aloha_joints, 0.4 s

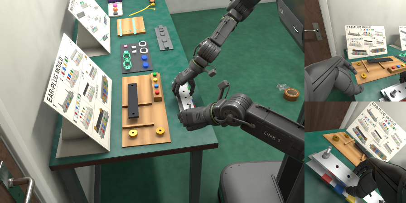R joints 16 41 -59 112 4 -61 61, 410 -124 45, -2 4 -100, 99 13 -1, 34, tips 12 16 105, 18 62 105, 3 63 105, -10 63 102, -24 59 92. L joints -7 39 -24 124 26 -45 63, 420 111 153, 8 -65 -75, -99 -13 1, 18, tips 12 -18 104, 13 -61 106, 5 -36 62, -9 -34 55, -18 -33 50. Torso joints 852. Base. Camera 494 777 812, 4 -75 -66, -100 1 -7
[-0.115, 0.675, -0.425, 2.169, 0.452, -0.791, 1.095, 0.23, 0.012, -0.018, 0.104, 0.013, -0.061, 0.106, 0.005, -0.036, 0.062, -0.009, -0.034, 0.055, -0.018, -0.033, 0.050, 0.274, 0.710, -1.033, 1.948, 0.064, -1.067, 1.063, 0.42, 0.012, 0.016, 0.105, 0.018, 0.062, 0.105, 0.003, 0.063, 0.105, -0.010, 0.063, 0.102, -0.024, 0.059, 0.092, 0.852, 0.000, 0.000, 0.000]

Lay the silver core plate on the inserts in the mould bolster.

[-0.115, 0.675, -0.425, 2.168, 0.452, -0.791, 1.095, 0.23, 0.012, -0.017, 0.104, 0.013, -0.061, 0.105, 0.005, -0.036, 0.063, -0.009, -0.034, 0.055, -0.018, -0.033, 0.049, 0.275, 0.706, -1.034, 1.944, 0.065, -1.066, 1.062, 0.48, 0.012, 0.013, 0.105, 0.018, 0.065, 0.106, 0.003, 0.065, 0.106, -0.010, 0.065, 0.102, -0.024, 0.062, 0.092, 0.852, 0.000, 0.000, 0.000]
